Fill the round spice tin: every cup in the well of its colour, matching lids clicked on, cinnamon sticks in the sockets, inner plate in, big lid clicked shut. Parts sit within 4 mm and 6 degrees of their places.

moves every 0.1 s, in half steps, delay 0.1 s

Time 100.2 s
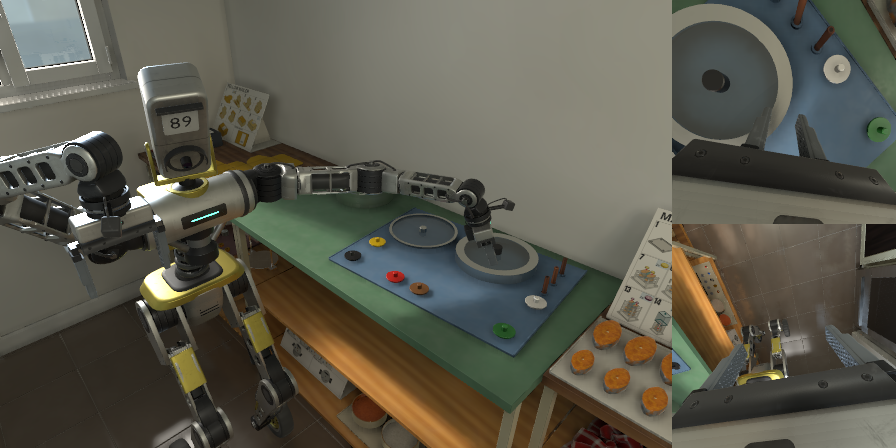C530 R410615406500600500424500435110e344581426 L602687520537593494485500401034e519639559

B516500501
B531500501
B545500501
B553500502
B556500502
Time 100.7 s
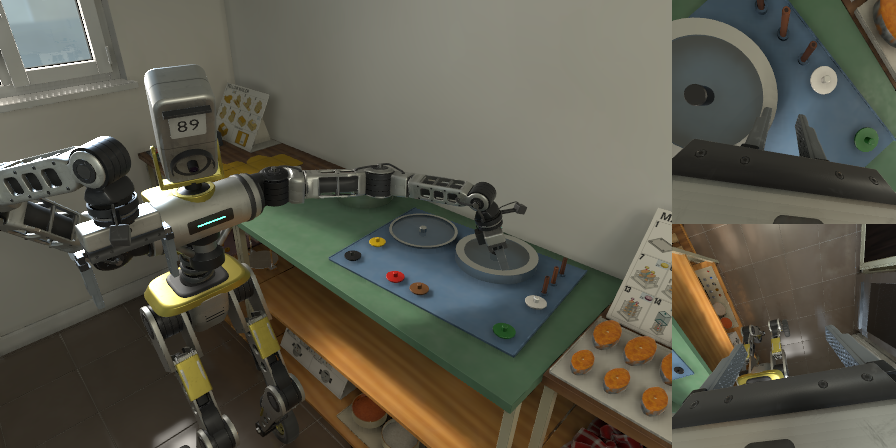C530 R417615397500600500424500435110e351581417 L609687512537593494485500401034e526639550

B552500502
B543500502
B530500501
B514500500
hold
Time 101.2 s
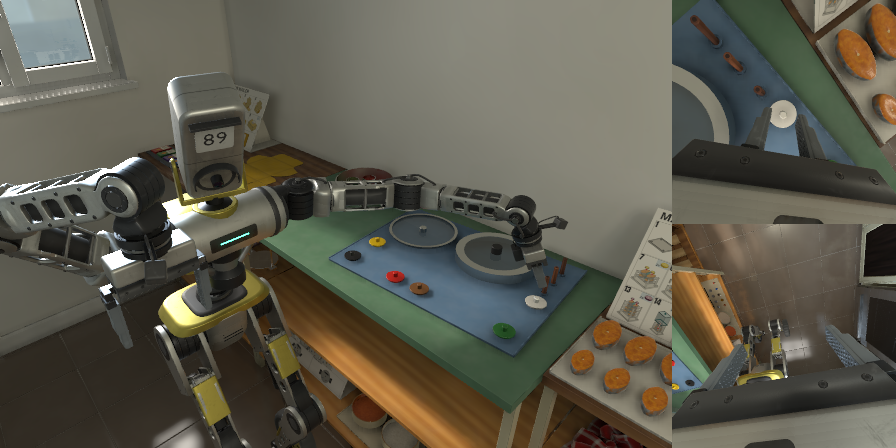C530 R435615378500600500424500434110e369581398 L626687494537593495486500401034e543639532

hold
hold
hold
hold
L500500500
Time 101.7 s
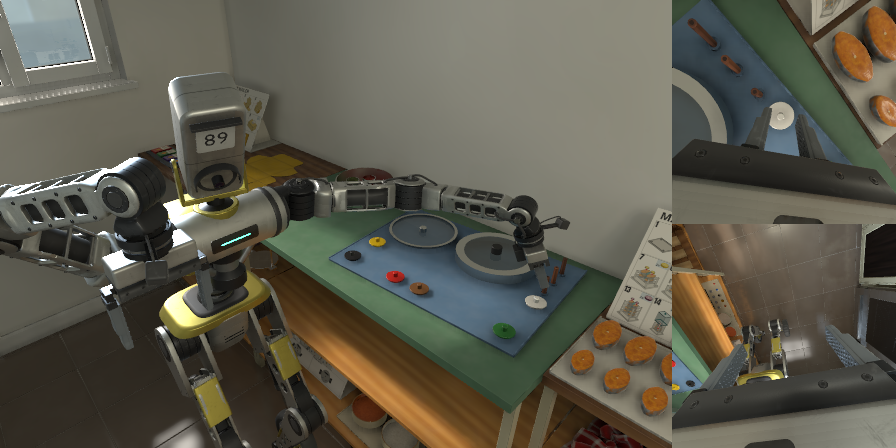C530 R435615378500600500424500434110e369581398 L626687494537593495486500401034e543639532

hold
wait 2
L496510500
L492522501
L494540502
L498552501
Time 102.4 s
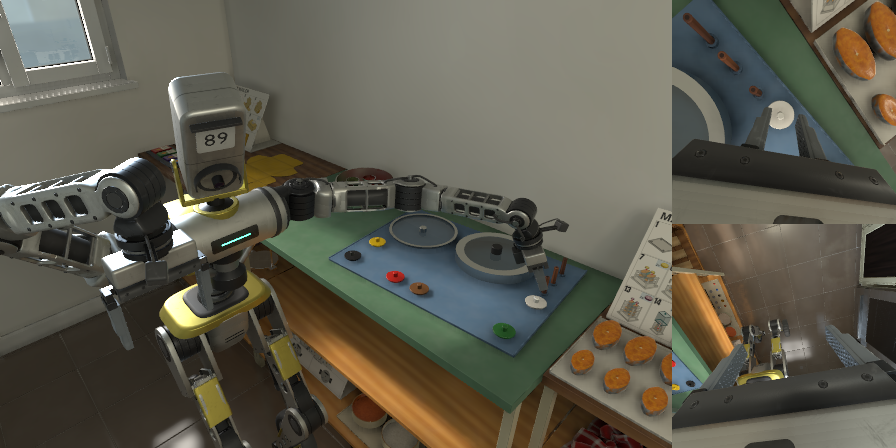C530 R435615378500600500424500434110e369581397 L626689493537593495486500401034e543640533

L497550499
L498540501
L500528500
L502518499
hold
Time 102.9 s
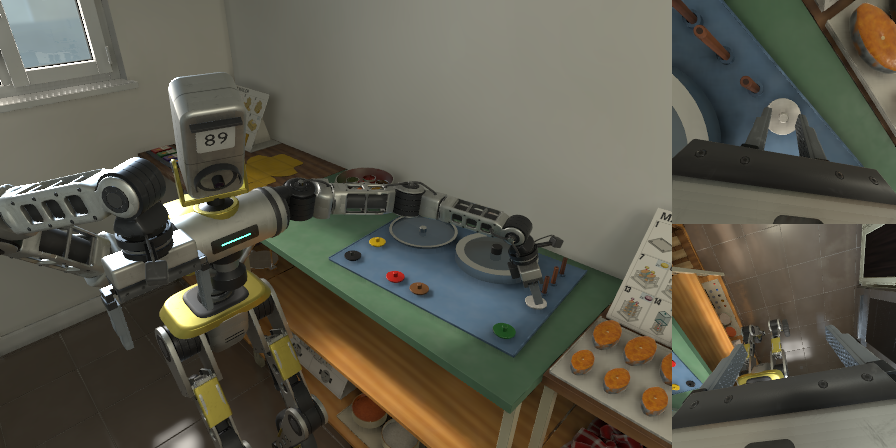C530 R435615378500600500424500434110e369581397 L625701494537593495486500401034e542644532

hold
L500500500500500500473
L500500500
hold
hold
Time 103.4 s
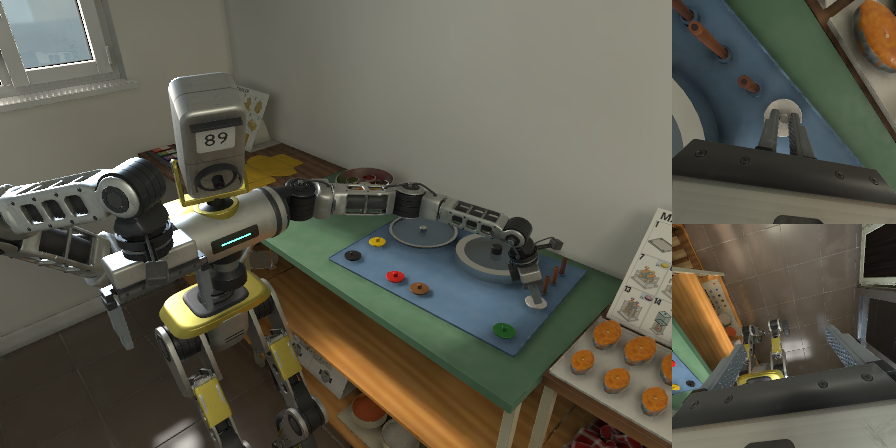C530 R435615378500600500424500434110e369581397 L625702494537593495486500401015e542645532

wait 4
L498500501
hold
hold
hold
L501482502
L500462506
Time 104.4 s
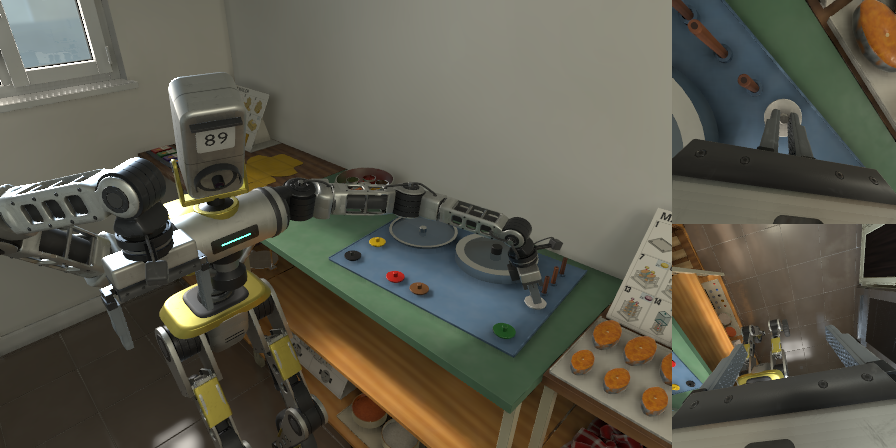C530 R435615378500600500424500434110e369581397 L625702494537593495486500401013e542645532

L497438525500496500500
L497424545500492500500
L495430571500486500500
L491446593500482500500
L490464604500480500500
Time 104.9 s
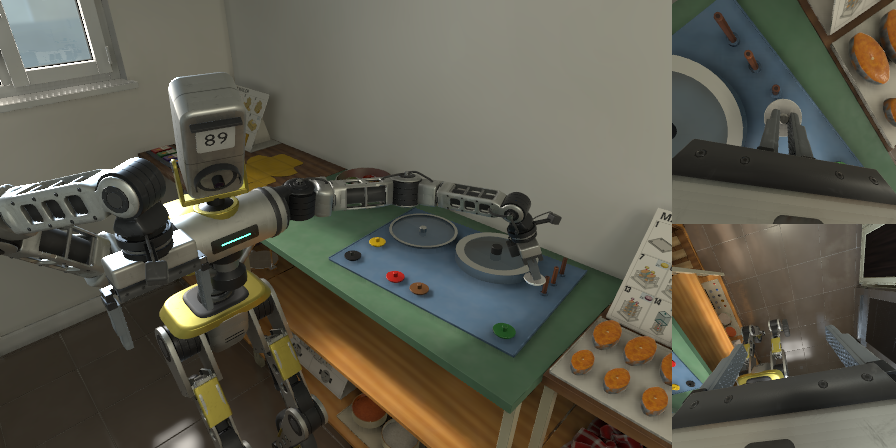C530 R435615378500600500424500434110e369581397 L625688501538593496490500400013e541639540

L487476609500480500500
L484486611501480502500
L479494611501478502500
L477498610500478500500
L475498610500478500500
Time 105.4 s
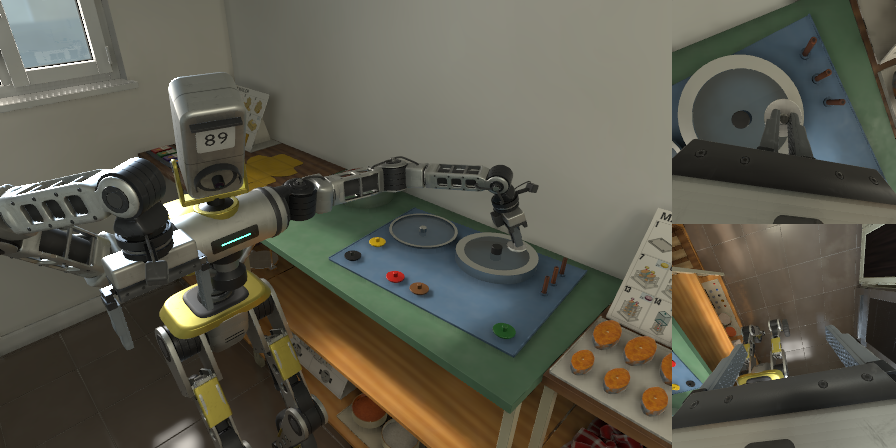C530 R435615378500600500424500434110e369581397 L621680533537593504511500401013e534636558

L470498610500478500500
L468498609500478500500
L465496608500478500500
L462496605501478502500e457492542
L457498605501478502500e454494539
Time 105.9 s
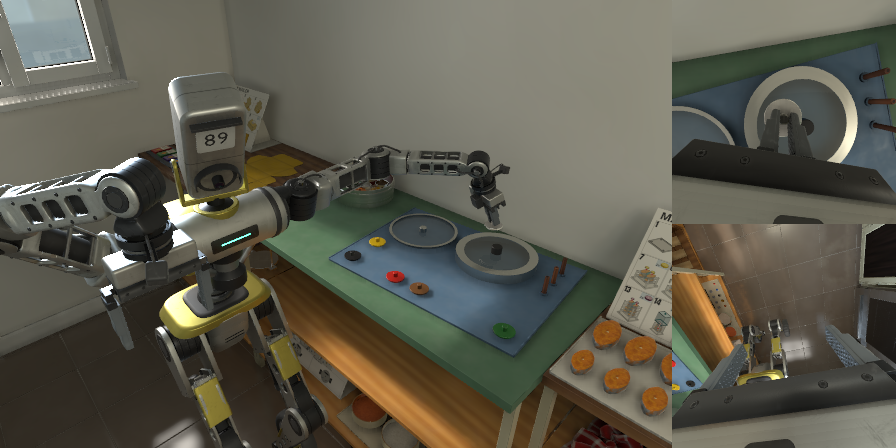C530 R435615378500600500424500434110e369581397 L612679563536592512532500405013e522632572

L455498604500476500500e457492538
L452498603500476500500
L449498600500478500500
L444498599501478502500
L443496598500476500500
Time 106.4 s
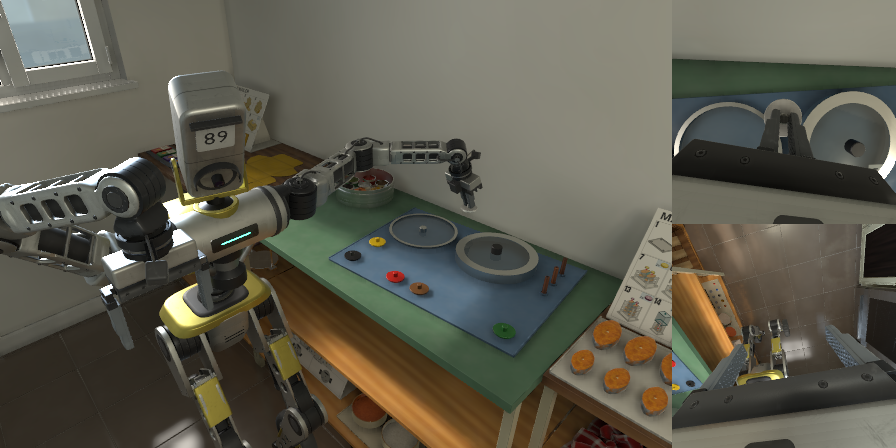C530 R435615378500600500424500434110e369581397 L600679591532593519551500414013e510630582

L440496595500476500500e454500524
L435498593500478500500
L432498591500478500500
L430496590500476500500
L428496587501476502500e456502514
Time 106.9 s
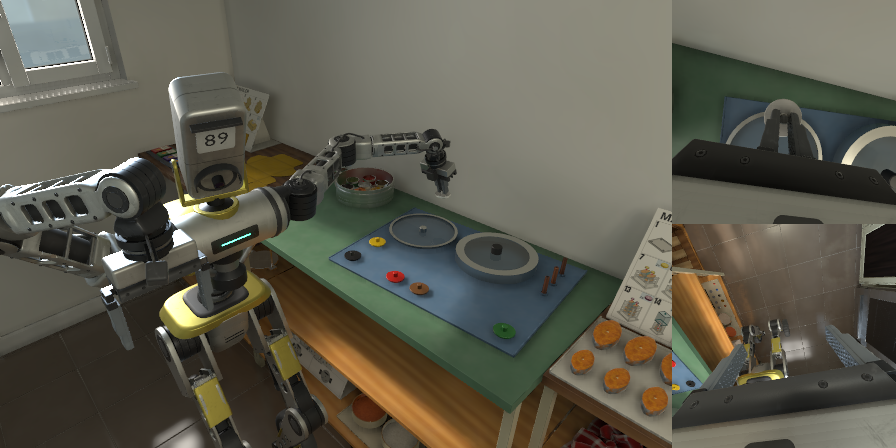C530 R435615378500600500424500434110e369581397 L585678614528593525567500426013e497628588

L425498584501478502500
L422498583500478500500
L419498580500478500500
L417498576500478500500
L416496574500478500500
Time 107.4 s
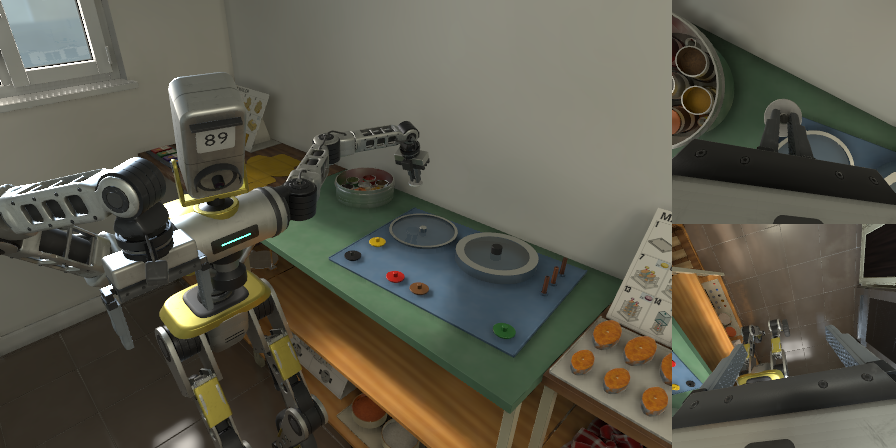C530 R435615378500600500424500434110e369581397 L562677639521593531583500444013e485628592

L414496573500478500500e463504505
L412498570503478501500e466510506
L411498566503478501500e467506505
L410498564500478500500
L409502562500480500500
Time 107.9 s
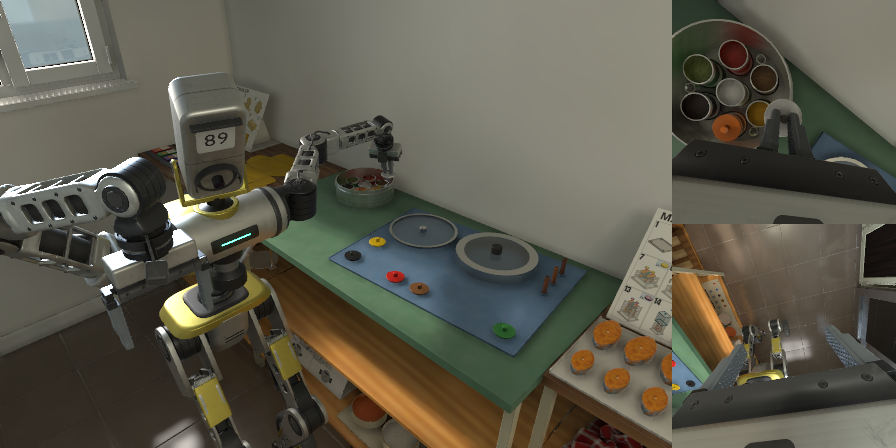C530 R435615378500600500424500434110e369581397 L538676658514593535592500462013e475629593

L417508555500482500500
L438514539500486500500
L460520523500492500500
L480518510
L495510504
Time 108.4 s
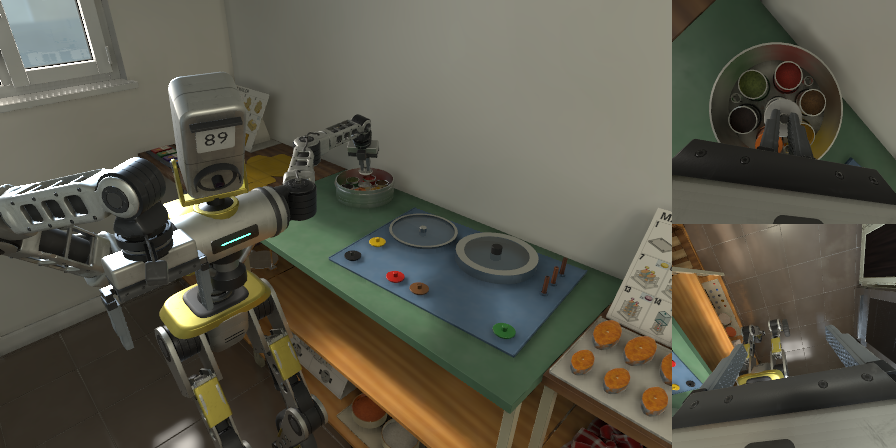C530 R435615378500600500424500434110e369581397 L519679671509593536597500475013e470630594

L500504500
L502502499
hold
hold
L503516501500498500500
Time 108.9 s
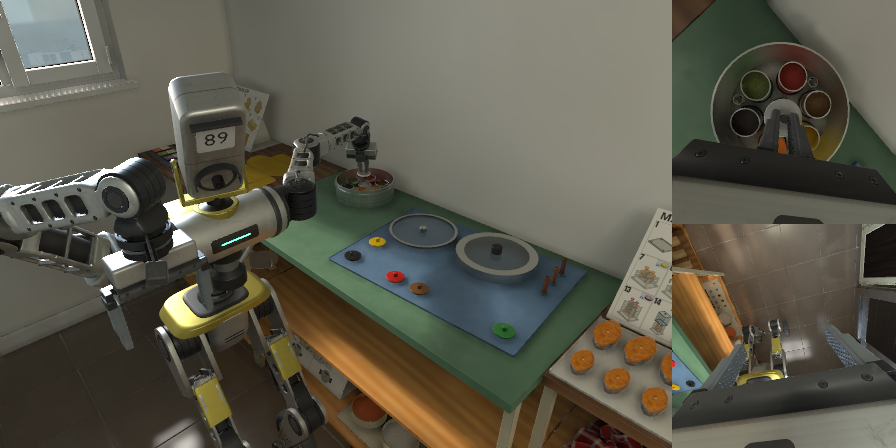C530 R435615378500600500424500434110e369581397 L519681671509593536597500475013e470631594

L503534503
L503546503
L501550502
L498542501
L500530500
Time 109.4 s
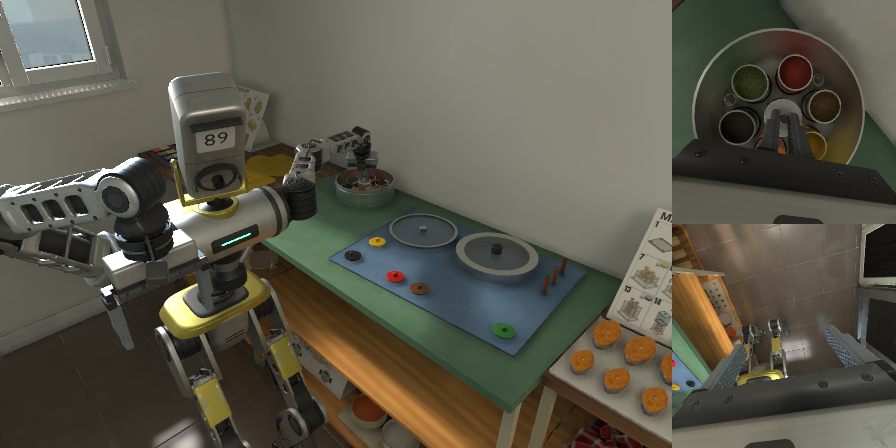C530 R435615378500600500424500434110e369581397 L519691672509593536597500476013e471636594

L500522500
L500520500
hold
L498520501
hold
hold
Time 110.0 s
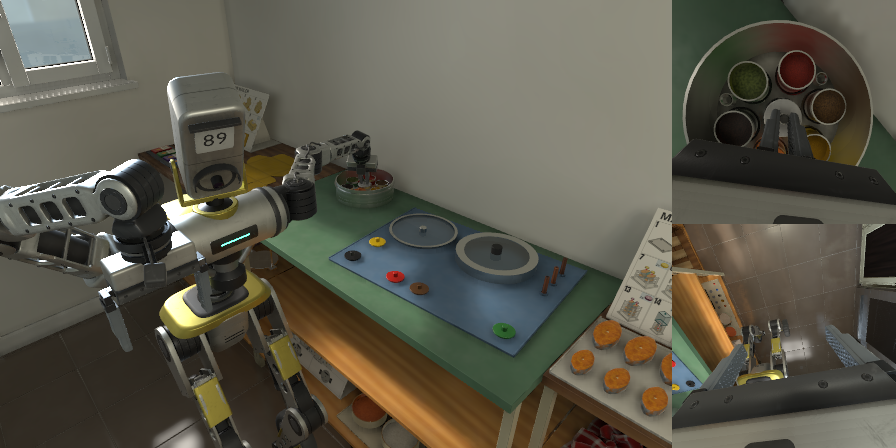C530 R435615377500600500424500434110e369581397 L519693672510592538597500476013e471638594

L500510500
L500502500496500502511
L500500500
hold
hold
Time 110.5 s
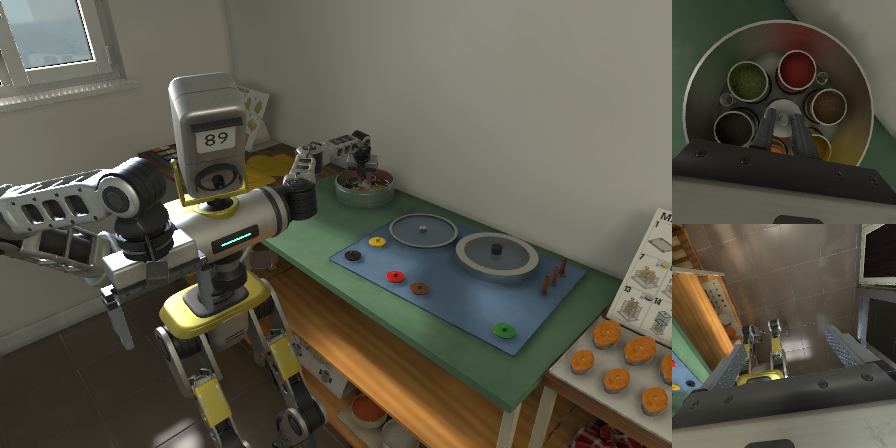C530 R435615378500600500424500434110e369581397 L519693672509593537597500476024e471638594

L500496500
L500482500
L503464497
L516442482
L535430466498500501500
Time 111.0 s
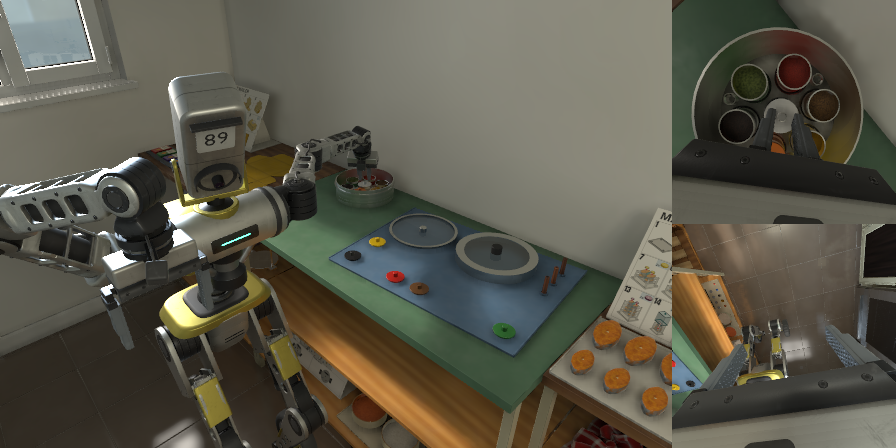C530 R435615378500600500424500434110e369581397 L519689672509593536597500476024e471635594

L555442446496500502500e505468496
L571466431496500500500e513480499
L576488422494500500500e519488499
L574500419494500502500e525490498
L575506416494500502500e529496497
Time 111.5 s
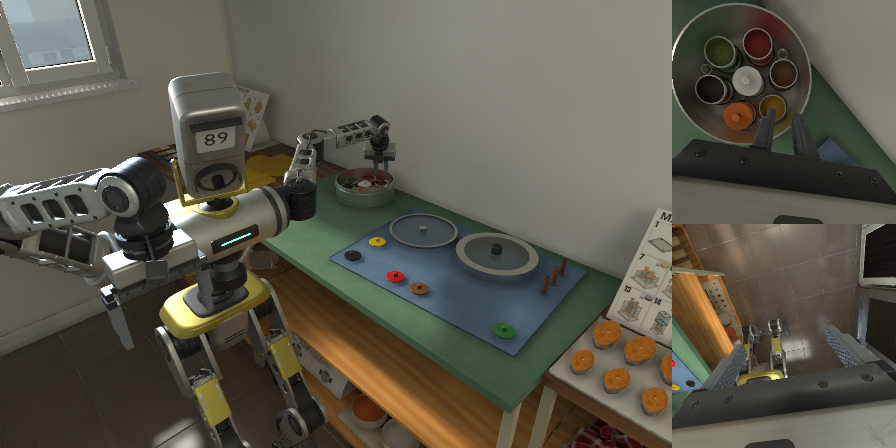C530 R435615378500600500425500434110e369581397 L534677656508594533597500476024e473628593

L573508415494500500500
L569508412494500500500
L567506411494500502500
L566506409494500500500
L563508408494500500500e546504491
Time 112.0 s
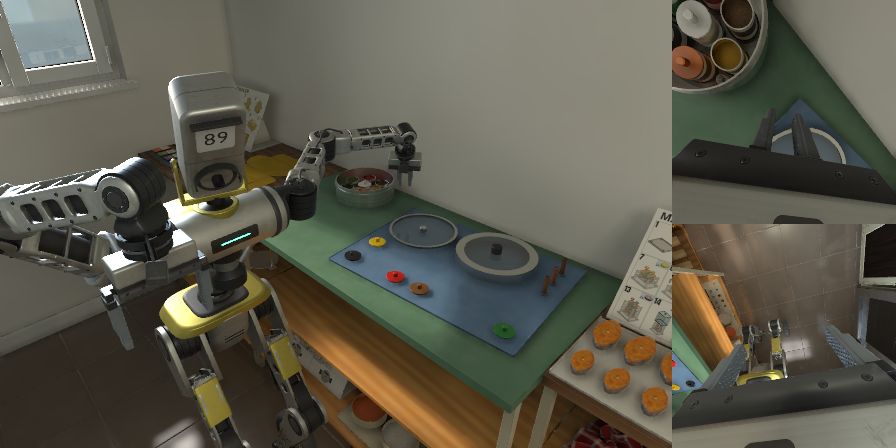C530 R435615378500600500424500434110e369581397 L554679633507595529597500476024e482626592

L561508407494500500500e545508490
L560506405494502500510e551506487
L555506403494502502500e549500484
L552508402494500502500e549506482
L549508401494500500500
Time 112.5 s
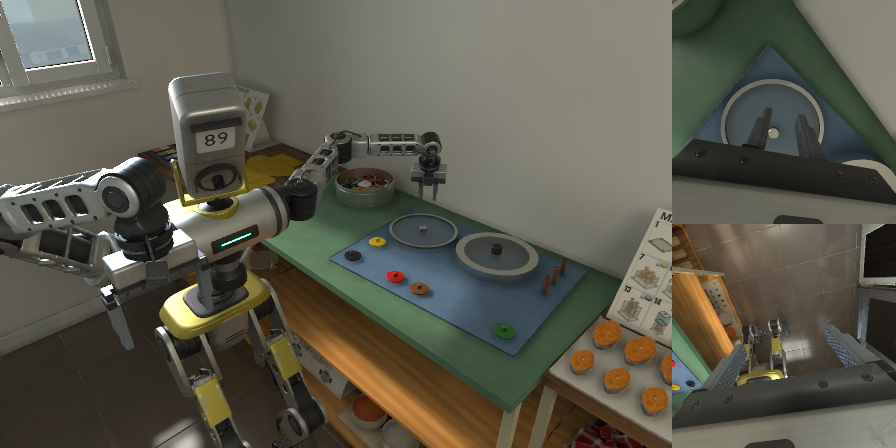C530 R435615378500600500424500434110e369581397 L571681605505597523597500476034e495626589

L549506399494500500500
L546506398494500502500
L543508395494500502500
L538508395494500500500
L536506394494500500500
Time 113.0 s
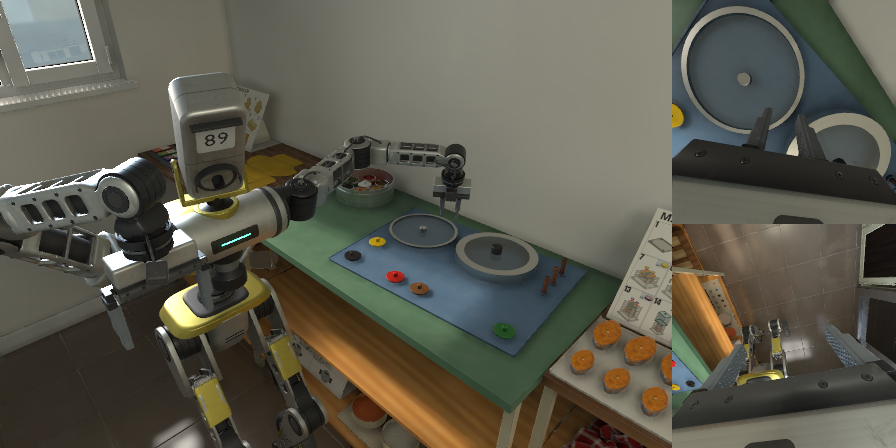C530 R435615378500600500424500434110e369581397 L584683577504598518597500476034e510628582

L531506394494500500500
L531508394494500500500
L529508393494500502500
L526508391494500502500
L521506389494500500500
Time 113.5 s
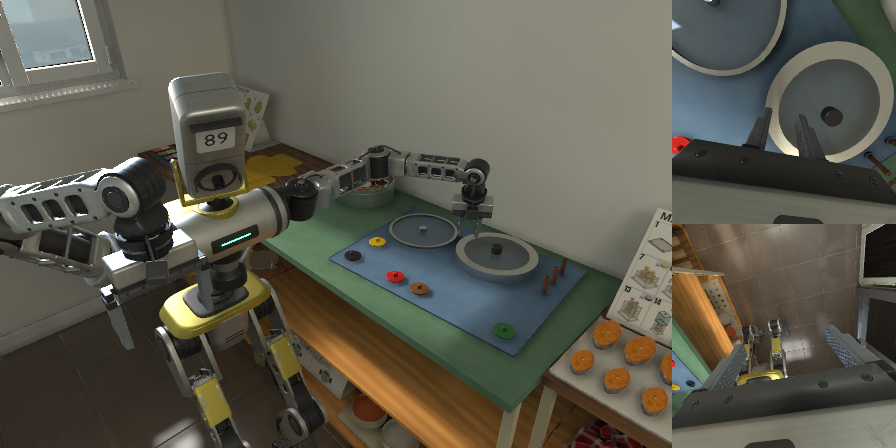C530 R435615378500600500424500434110e369581397 L592685547503599513597501476034e523632571

L517506391494500500500
L514506390
L514508388496500502500e541512437
L511506387494500500500
L507504388494500500500
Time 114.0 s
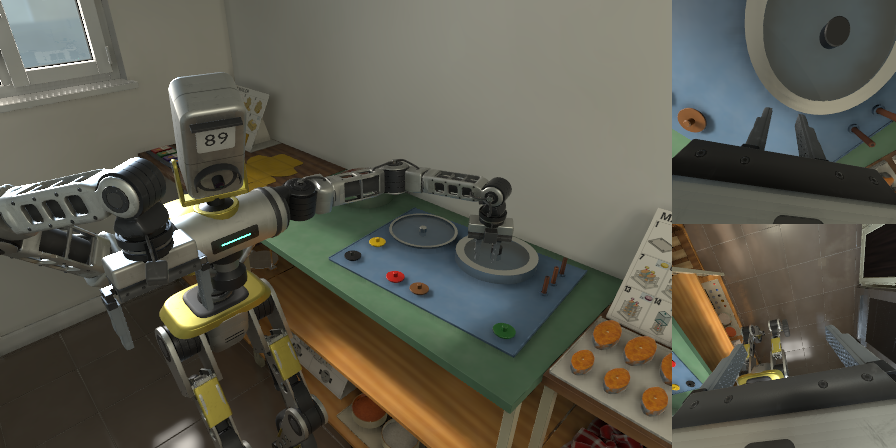C530 R435615378500600500424500434110e369581397 L597687517502600509597500476034e535637555

L504506390494500500500
L501506389494500500500
L498508388494500500500
L497508389
L496510393496502502500
